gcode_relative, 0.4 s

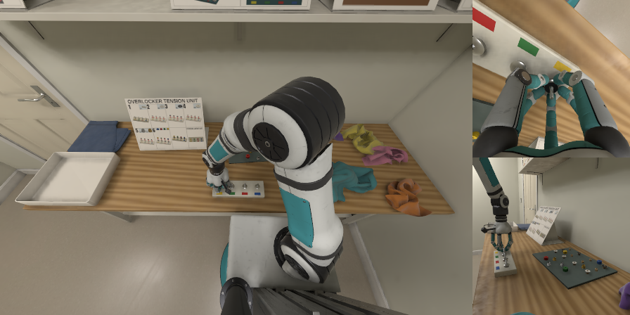R 345 290 47, 0 0 -100, 34 94 0, 24, tips 0 -20 146, 19 -6 146, 12 16 146, -12 16 146, -19 -6 146. Camera 13 192 782, 57 2 -82, 5 -100 0

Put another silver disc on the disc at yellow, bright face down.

G91 G1 X0.0 Y0.0 Z0.0 A0.0 B0.0 C0.0 S28.6
M100 (thumb) 0.0 -3.2 0.3
M100 (index) 3.2 -0.8 0.3
M100 (middle) 2.1 2.7 0.1
M100 (ring) -2.2 2.2 0.3
M100 (little) -3.0 -1.2 0.2
